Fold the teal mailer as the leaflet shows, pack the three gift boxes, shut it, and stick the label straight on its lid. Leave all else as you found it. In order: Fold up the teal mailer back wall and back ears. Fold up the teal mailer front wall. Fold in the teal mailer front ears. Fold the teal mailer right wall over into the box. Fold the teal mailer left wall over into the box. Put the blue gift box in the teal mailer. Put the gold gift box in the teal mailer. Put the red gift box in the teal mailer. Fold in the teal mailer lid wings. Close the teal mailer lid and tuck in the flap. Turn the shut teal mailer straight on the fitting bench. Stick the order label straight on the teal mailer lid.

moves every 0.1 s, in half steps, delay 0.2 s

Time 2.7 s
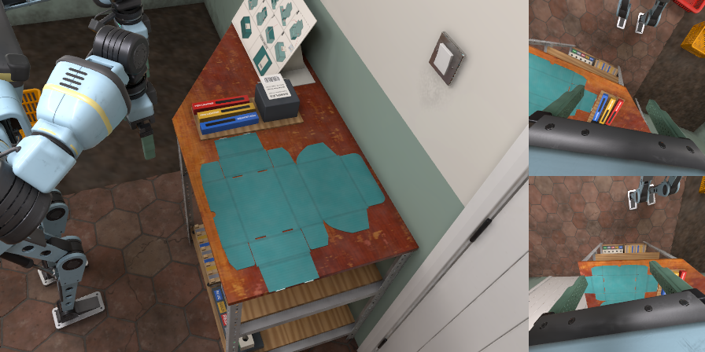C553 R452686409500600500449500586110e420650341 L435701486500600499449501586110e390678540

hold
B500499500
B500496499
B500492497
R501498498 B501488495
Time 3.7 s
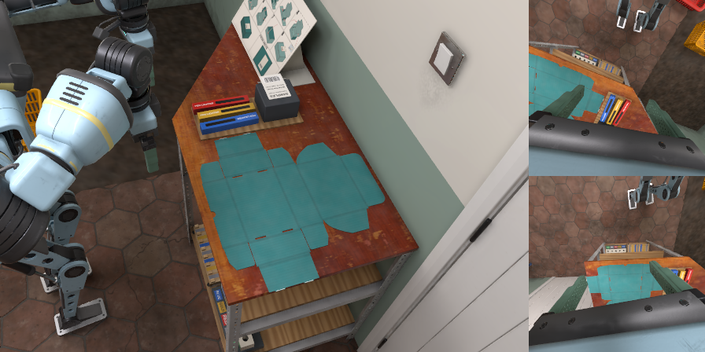C553 R456685399500600500451500587110e422650333 L441700476501600500451501587110e396678533

B501468488
B501466487
B501464486
B501463486
B501462485
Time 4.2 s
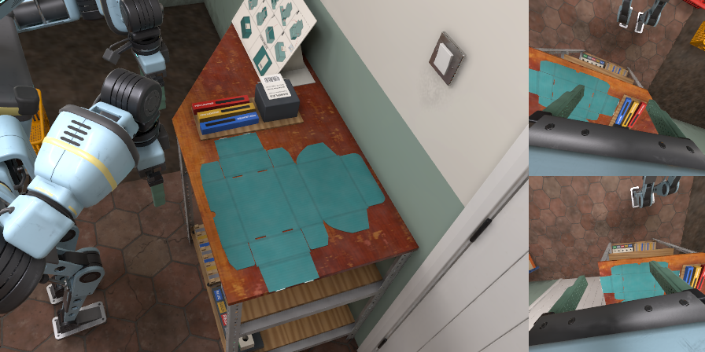C553 R463685376500600500455500589110e426650311 L452700455501600500456501590110e411678512

B501463485
B501463486
B501463486
B501463486
B501465486
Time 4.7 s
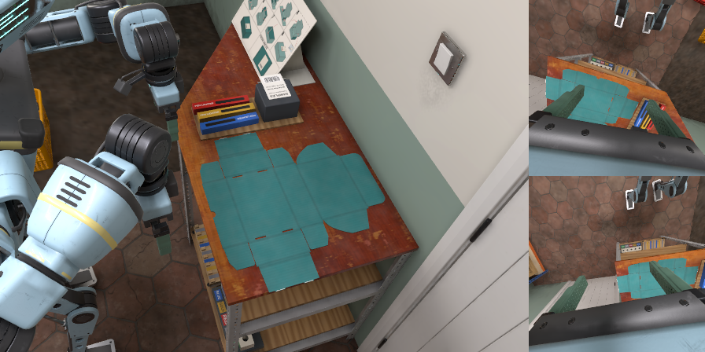C553 R469685354500600500460500591110e428650293 L462700433500600500460501592110e422678495

B501467487
B501469488
B501472490
B501475491
B501479492
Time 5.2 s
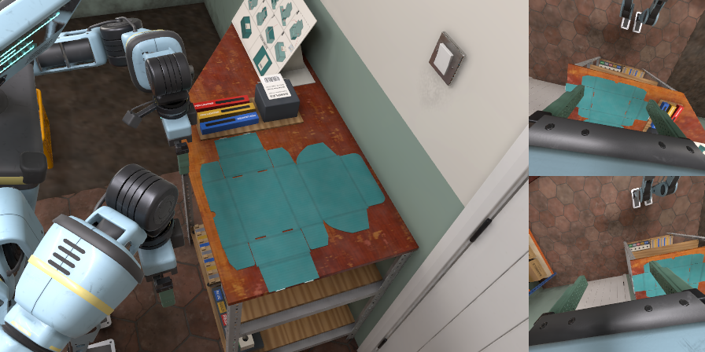C553 R474686332500600500464500593110e430650273 L470700411500600500465500594110e434678474

B501482493
B501486494
B500490496
B500494498
hold
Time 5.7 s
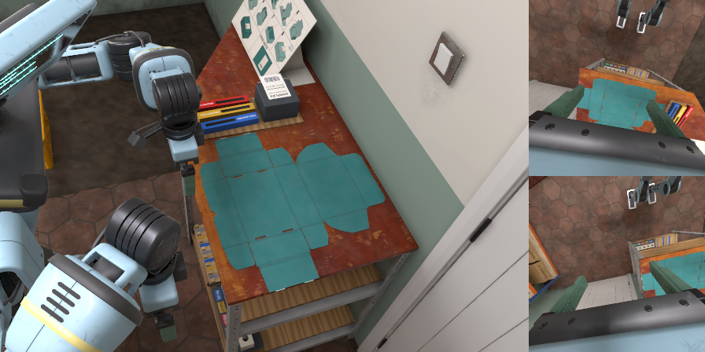C553 R476686319500600500467500594110e431650259 L475700398500600500467500594110e441678461

hold
hold
E512502
E537508
E572515
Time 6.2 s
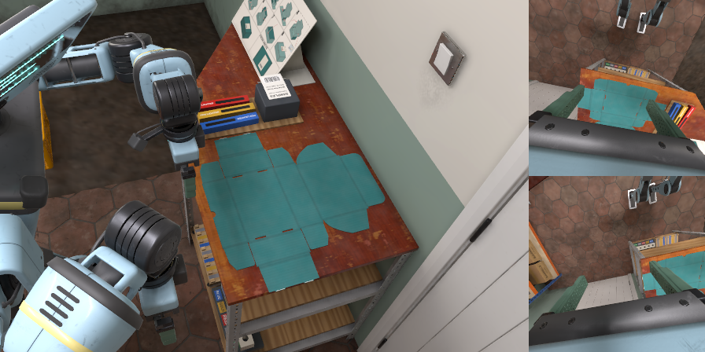C553 R476685319500600500467500594110e431650259 L475700398500600500467501595110e442678460

E603521
E622525
E624526
E609523
E579516
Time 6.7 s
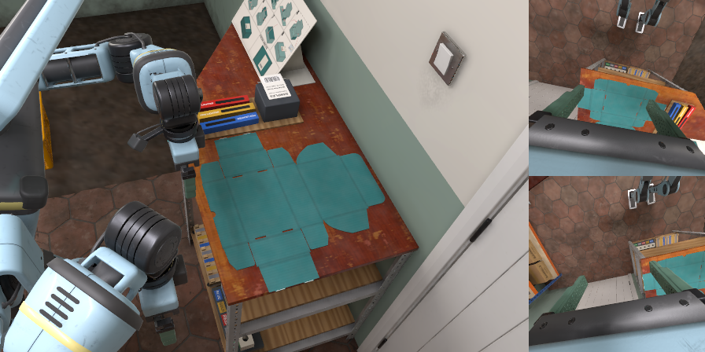C553 R476685319500600500467500594110e431650259 L475700398500600500467501595110e442678460

hold
hold
hold
hold
hold
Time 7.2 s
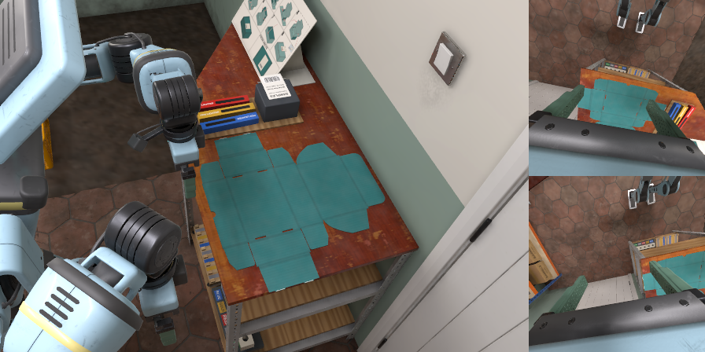C553 R476685319500600500467500594110e431650259 L475700398500600500467501595110e442678460

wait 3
R499502502502502501500
R500502506508506503500
R501504511513512505500
R503506516520516505500e496512492
R504506520525522508500e495516490
R504504527530528510500e496522488
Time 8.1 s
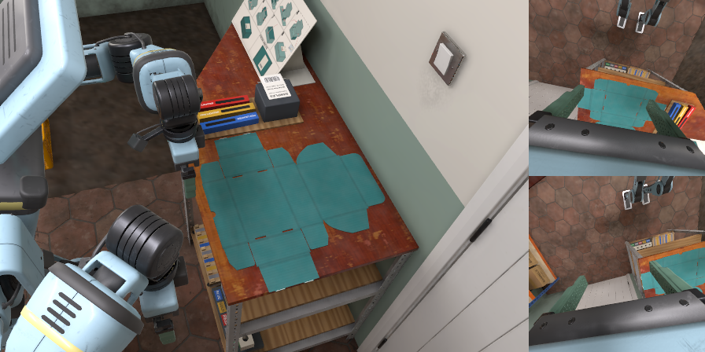C553 R476686320498600507473493596110e431652258 L475700398500600500467501595110e442678460

R504502531533532514500e497528484
R507496536538536517500e499532485
R512492540545540524500e499536485
R515488541547544529500e500544483
R523478544552548533500e501548484
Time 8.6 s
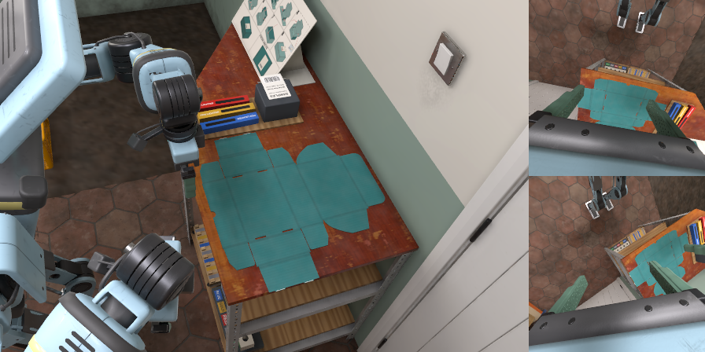C553 R477687327493593535500465594110e430657255 L475700398501600500467501595110e442677460

R529470544556550540500e501554484
R537462540557552549500e505556487
R547456535560552559500e510558491
R558450528564550566500e511560493
R569450520566548573500
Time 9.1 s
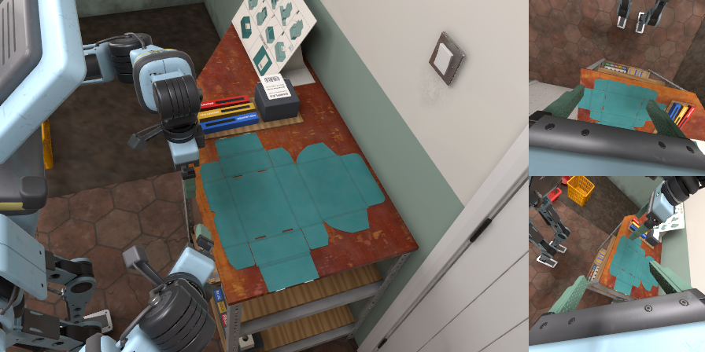C553 R486679340493556582560437549110e431673250 L475700398500600500467501595110e442677460

R581452509567544582500
R592458502569540589500e525566508
R605472496568534597500e530572512
R613488490569528602500e532564517
R620504490571522607500e535560522
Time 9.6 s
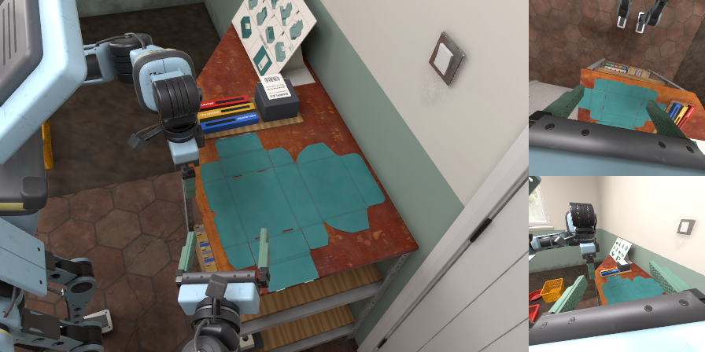C553 R507667343513497599599493487110e437691251 L475700398501600500467501595110e442677460

R621530493570516609500e537558528
R620550501570512611500e540554533
R618574513568508615500e543550540
R607594526566506614500e546546545
R593612543562504614500
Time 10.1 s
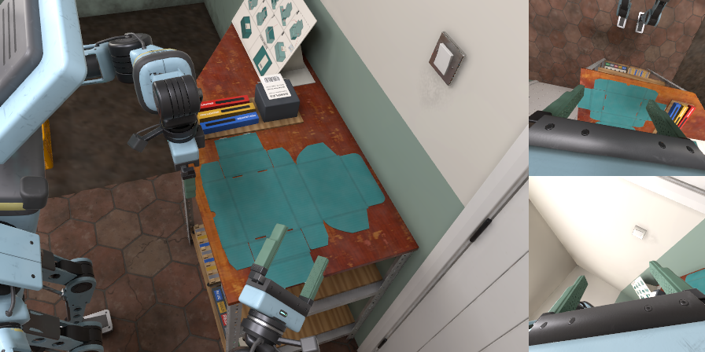C553 R540674341550468580550586502110e448706260 L475700398500600500467501595110e442678460

R578632561558504615500
R561634574553506611500
R542642586546508611500
R523638593537510606500e549512566
R503628594528512596500e549500566
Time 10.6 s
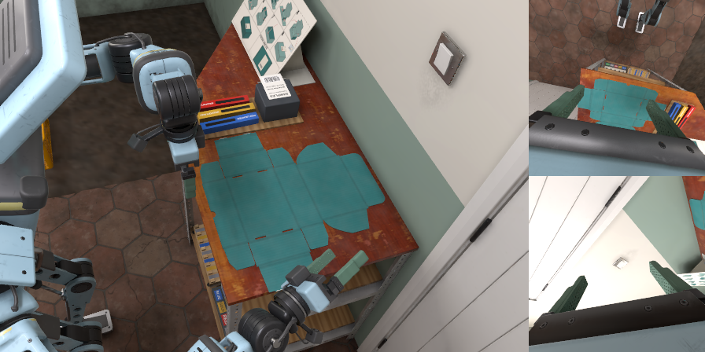C553 R561703354575493566464579549110e458713271 L475700398501600500467501595110e442677460

R488612589520516589500e547494565
R478600581510518582500e543488566
R474578569501518570500e541480565
R472560558494518559500e538474562
R474546546489520549500e532470560
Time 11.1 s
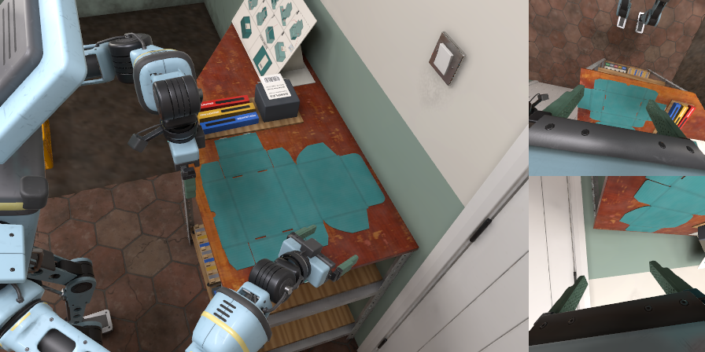C553 R561738380566546559431506572110e473712293 L475700398501600500467501595110e442677460

R478526535484520539500e528466558
R481512525483518532500e526464553
R483508518482518528500e521464550
R486498510482518521500e518464546
R487490506482516515500e513466541
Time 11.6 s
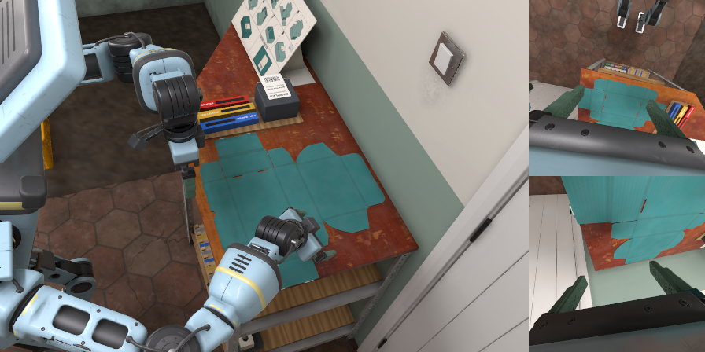C553 R555747390551576541447490584110e481704308 L475701398500600500467500595110e442678460

R488494504485516514500e511470536
R491490501485514512500e510472533
R492488499487512508500e505476527
R492490499490510505500e504480520
R494490500492508504500e503484516
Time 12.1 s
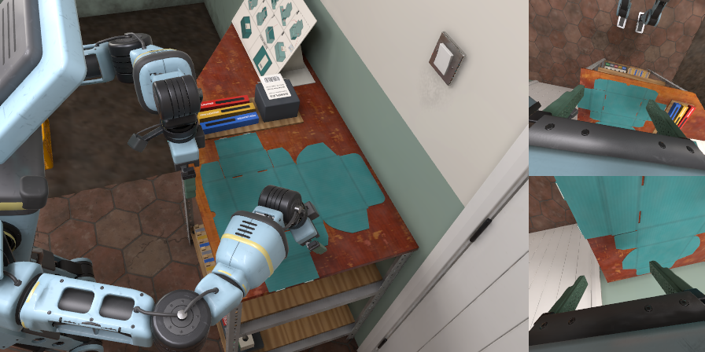C553 R552745392544587522462496592110e484696317 L475700398500600500467501595110e442678460

R497498497494506504500e502492511
R501494498
hold
hold
R500502500500500500493 L503504503500500500493
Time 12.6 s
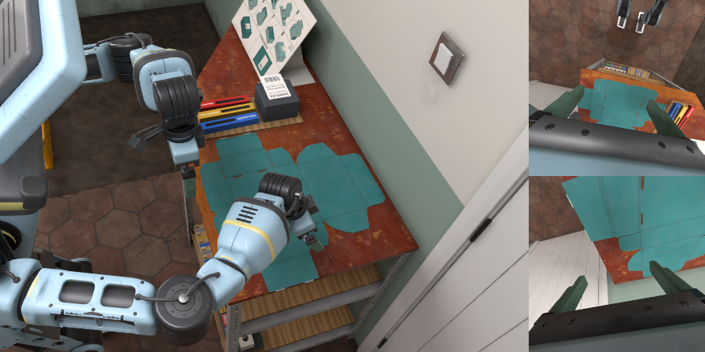C553 R551743391543589515467500594110e484693320 L475700398500600500467501595110e442678460

R502508501 L512520525501500496500e495494526
R503514503500500500488 L525538549503500492488e486484552
R505520504 L535550569503500491500e479478567
R507520504500500500490 L540556579503500491489e474476569
R506528502 L543564585503500491500e478502564
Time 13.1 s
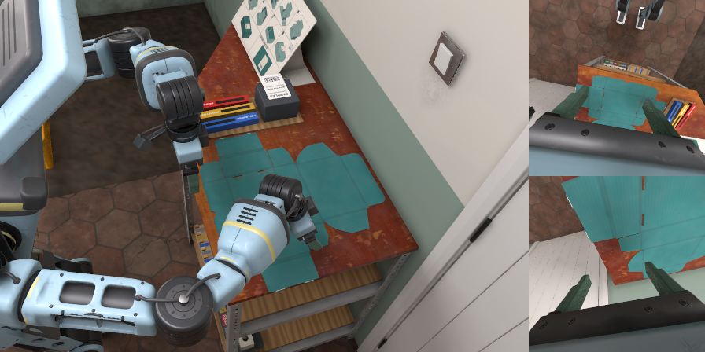C553 R551745391543589515467500594091e484694320 L478705403503600501467500594092e440676466

R508522503500500500489 L542560582504500489490e480524557
R508524503 L542562582504500489500e482534551
R508522503500500500490 L543560583504500489489e482532547
R506526502 L543562583504500489500e481534544
R508524503500500500489 L543562583504500489489e480532540
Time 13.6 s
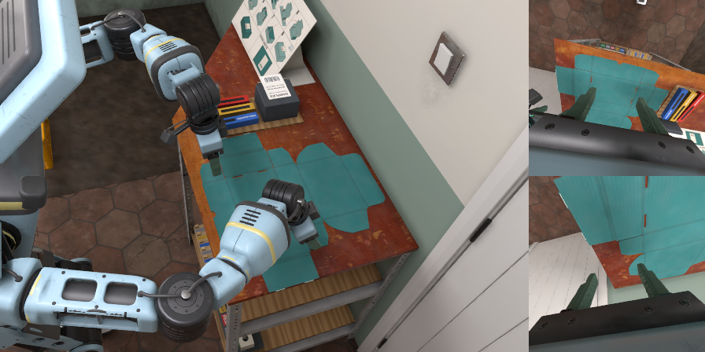C553 R553751392543589515467500594063e484698323 L491723427514599504467501594064e434680485

R508524503 L543562583504500489500
R506524502500502500490 L542560582504500489490
R506522502 L542562582504500489500
R508522503500500500489 L542560580505500487489
R508524503 L543562583505500487500
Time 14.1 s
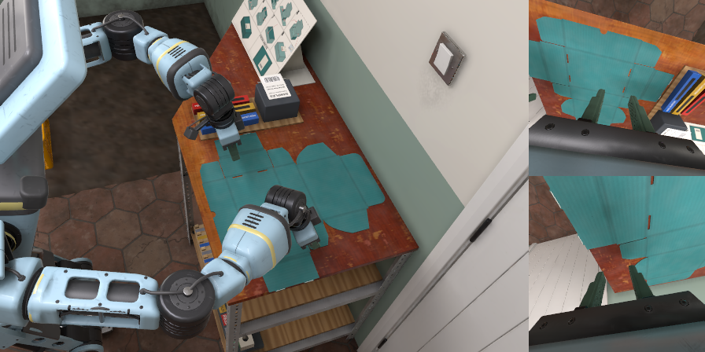C553 R555757393543589515468500595039e484700325 L502738448523597508467500594039e429687493

R506524502500500500490 L543562583504500489490
R505524504 L542560582504500489500e491526507
R508524503500500500490 L543560583504500489490e495526502
R508524503 L543560583504500489500
R506526502500500500493 L542562580504500489493
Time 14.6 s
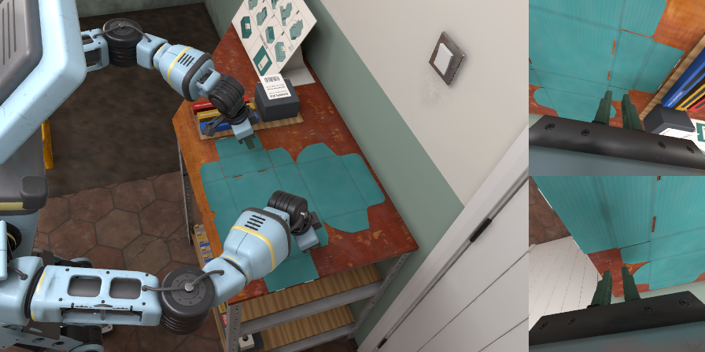C553 R557764394543589515467500595011e483704329 L515756473534593512467500594011e425698497

R507518504 L539550571504500489500
R504516501 L530540555503500491500
R502510501 L519524532
hold
L501498498501500498500
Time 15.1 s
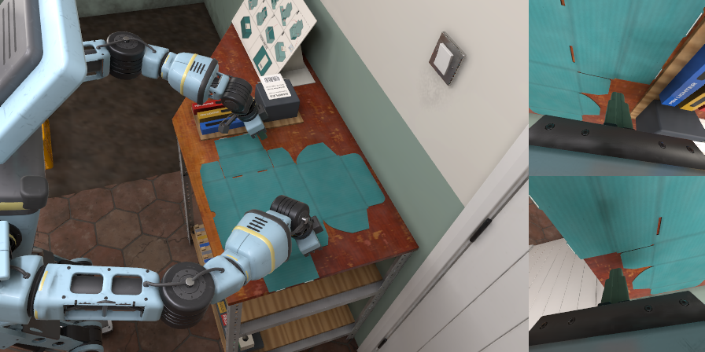C553 R558769394543589514468500595000e482707332 L524769491542590514467500594000e426705494

hold
L500500500
R503506499 L504504501
R519534494 L513528505
R535562491500498500500 L523552508500498500500
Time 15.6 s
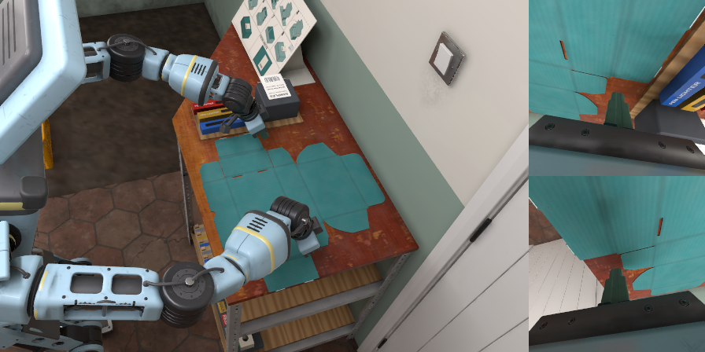C553 R558770394543589514468500595000e482707332 L525770492543589515467500594000e426706494

R530556491 L518548508
hold
hold
R498498499 L498498499
hold
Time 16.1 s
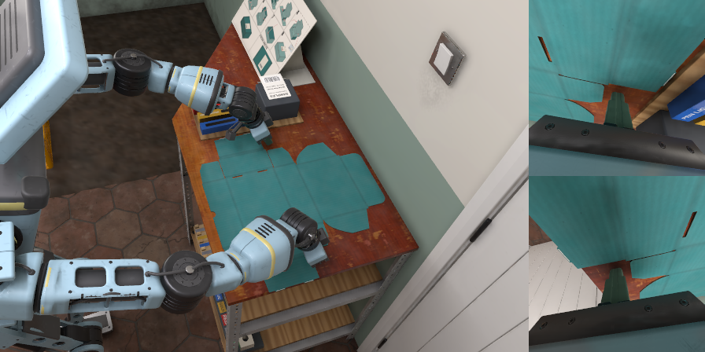C553 R564779393543589515467500594000e480712341 L528778493543589515466500594000e430711486

hold
hold
R503500499 L501500498
hold
hold
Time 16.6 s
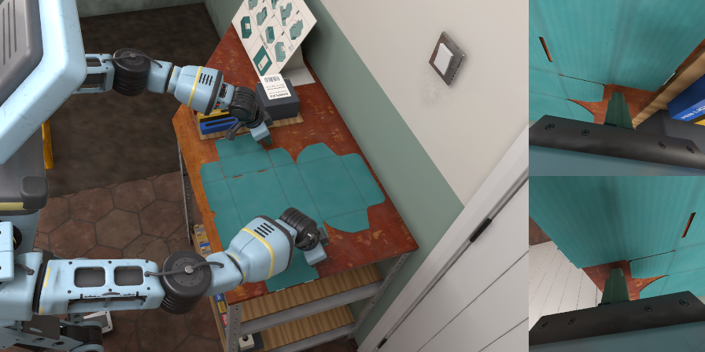C553 R564780393543589515467500594000e480712341 L528778493543589515466500594000e430711486

hold
R498508499 L500508500
R492514497 L496516499
R481512493 L484516492
R464508488e509496444 L468508489e477494543
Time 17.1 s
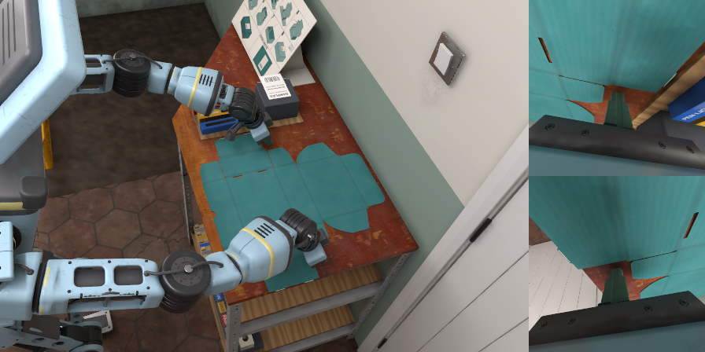C553 R564781392543589515467500594000e480713341 L528780493543589515466500594000e430712485

R446508479 L449510482
R433506475 L432510477
R429506473 L424510474
R431504474 L424510474
R433504475 L427510473e462494542
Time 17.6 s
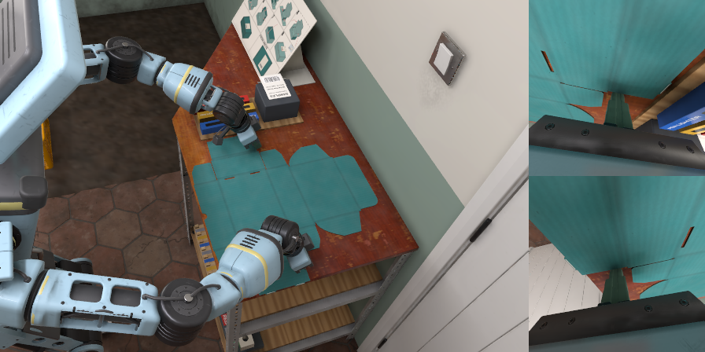C553 R551781388544588515467501594000e481712322 L516780489545588516466500594000e420710500

R433504475e494492445 L427510473e464492536
R431502474e492492449 L426508475
R434502477499500502500e491496452 L428508475
R441502480e490498461 L436508478
R453496482 L447504482
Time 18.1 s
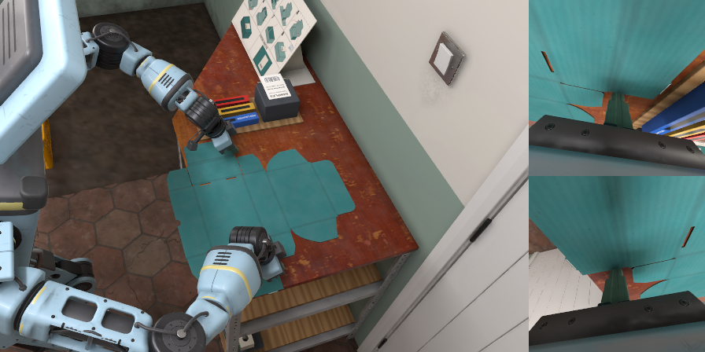C553 R535781382543589515467500594000e480711309 L500780483545588516466500594000e412708508

R481474493 L475482492
R508454503 L502460501
R513462505 L515460505
L506488502
R502500501
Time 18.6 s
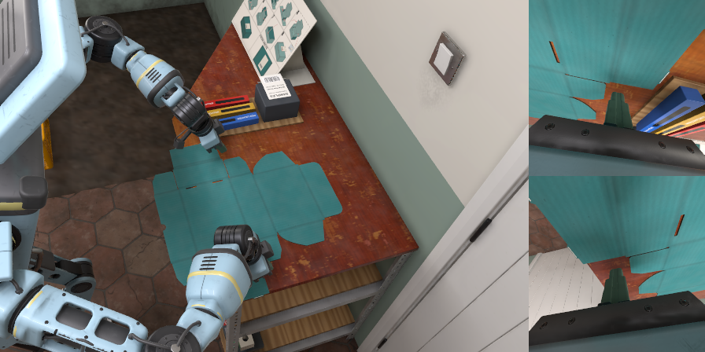C553 R529775380543589515467500594000e478708303 L494775481543589515466500594000e407706513

hold
hold
L500500500
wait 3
R499498502 L499496502
R500496500e503504497 Le500502506
R500498500e507512492 L500498500e501512509
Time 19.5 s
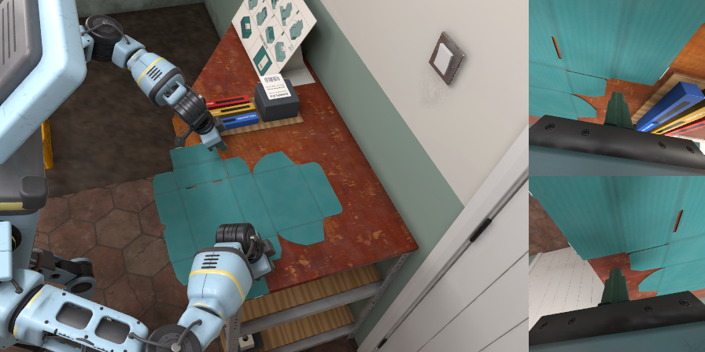C553 R529775380543589515467500594000e479707303 L494774481543589515466500594000e407705513

R499502497e509520493 Le502520511
R500500500e506516494 L502498501e501516509
Re503510497 L502500501e501510504
hold
hold
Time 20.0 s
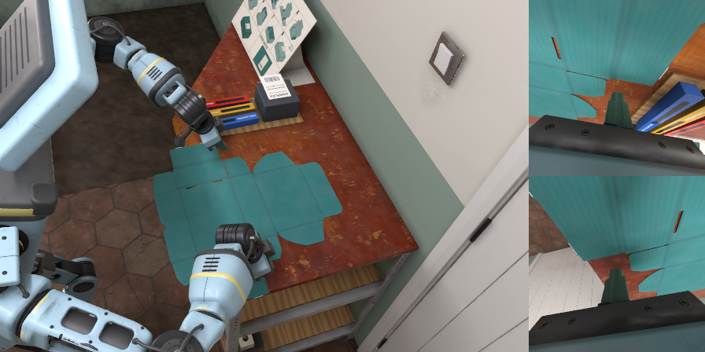C553 R529775380543589515467500594000e480711302 L494774481543589515466500594000e408709515

hold
L498502499
hold
R504498499501494498500 L496500486499506497515
R513492500503480497500 L489500458499518496500
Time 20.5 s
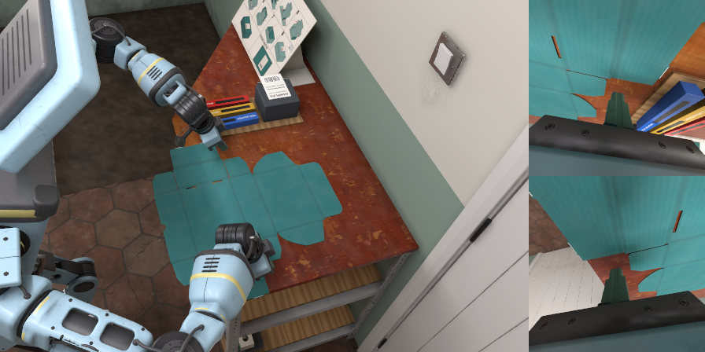C553 R529775380543589515467500594000e480711302 L494774481543589515466500594000e408709515

R523486500506468494500 L480500430499530491531
R530484500509460493500 L474500411498538487500
R529484502510454491500 L471500401498542487530e498508499
R529482502510452491500 L471498399500544487500e506506496
R528482503509452493500 L471496399499544485529e507514492
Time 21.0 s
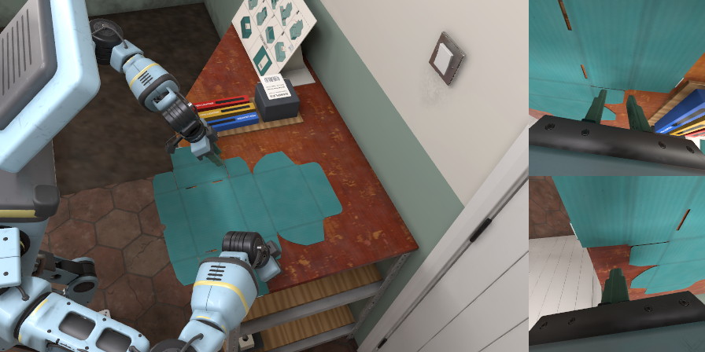C553 R534772380541586530443498582000e478710296 L489774465552585503490502599044e406711515

R528482503511452493500 L470500397498544487500e510516491
R528480505516454495500 L470504403498542487523e513516486
R527478507525460502500 L474514417499536489500
R523476512532470511500 L481524438499526491500
R517476519538484519500 L490534469500512494500
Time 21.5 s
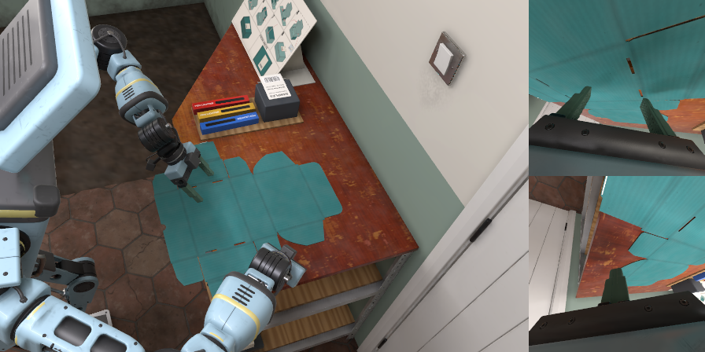C553 R542767381530580553416495554000e478709294 L482774440559579483527501596094e408714513

R512480521540494524500 L496534494505502487500
R507482522539502528500 L500520500510500472500
R508484520536506531500 L497514501513500462500
R508484520536508531500 L497514501516500461500e473552493
R510484520538510532500 L497514501516500461500e477548488
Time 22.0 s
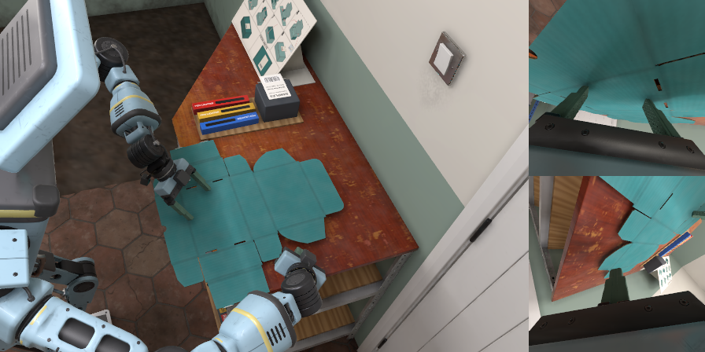C553 R546761386509559580414465536000e478719300 L479779432568570478537492592096e407723510

R511482518537510534500 L499516502516500461500
R509482516534508531500 L500516500514500465500
R510486514529506525500 L502516501512500470500
R504492527525502519500 L502516501509500480500
R487494557521494512500e498526554 L504516501505500491500
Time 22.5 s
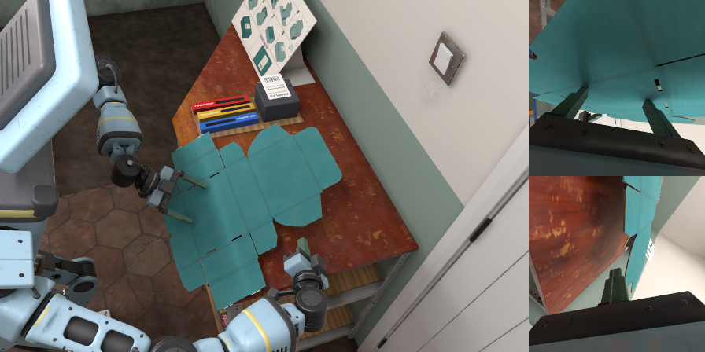C553 R548755391503528596433429523000e477728310 L478779432592536487527464589096e398739507

R474496576519488507500e497526569
R469496578520486505500
R470488562520486505500
R474480538517486506500
R480474516515488499500 L506516502499498510500
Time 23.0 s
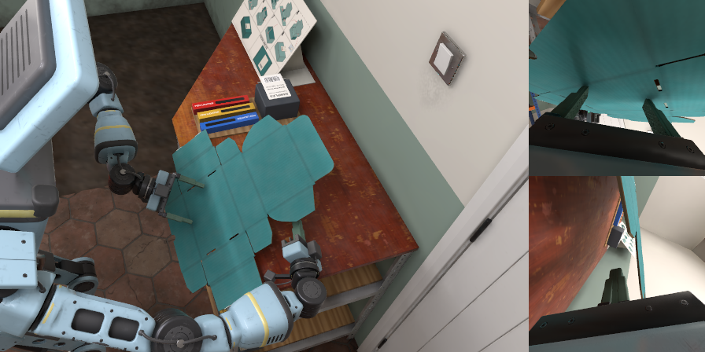C553 R543754407493508599439421502000e477733327 L478779431595528487524459588096e397741506

R486478504515494482500 L508516503495500521500e517482506
R489484496514498465500 L507518504491500531500e522470510
R487490494514500458500 L507518504490500537500e524464510
R484494492513498456500 L509520505486500540500
R479502493505490455500 L509520505486498542500
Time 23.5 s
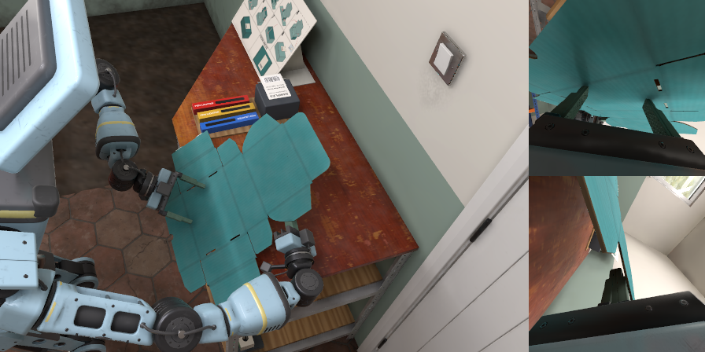C553 R538748410485498599431429488000e476735327 L478779431591538486528464589096e399738507

R477506492499486455500 L507522504485500543500
R474512491496486456500 L506524506482500545500
R470516490496486456500 L504524506482500545500
R466518488496486456500 L504526506483498543500e527454503
R460512486495486458500 L502526505486498535500
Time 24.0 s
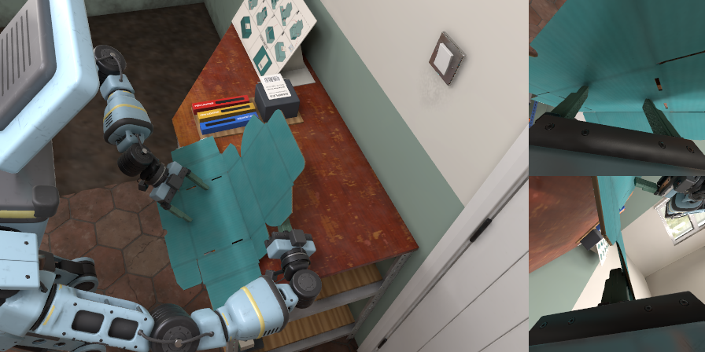C553 R531749407475503597408468477000e475737323 L479779431572567480538487592096e407724510

R453502484493486459500 L501524504490498522500
R442496478493488466500 L501524504495498513500
R427500473494492481500
R421510471494494494500
R431520474494496500500
